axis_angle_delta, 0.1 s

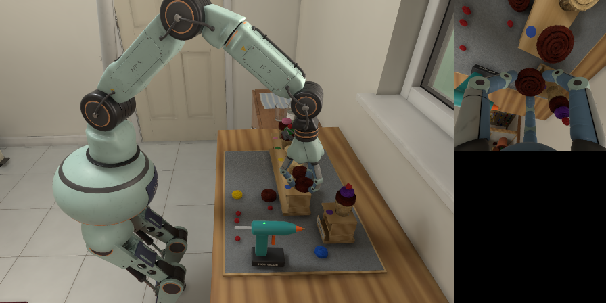R 532 -177 925, 7 -3 -100, 99 -10 8, 48, tips 0 -33 146, 27 16 146, -28 16 146. Base. Camera 305 -843 1487, 1 83 -56, 100 -3 -3

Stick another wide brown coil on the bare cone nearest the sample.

position: 1.0 5.2 3.7; rotation: 0.69 -0.73 0.00 0.7; gripper: 3.3; thumb: 0.0 0.7 -0.3; index: -1.0 -0.5 -0.3; middle: 1.1 -0.6 -0.3
base: 0.0 0.0 0.0
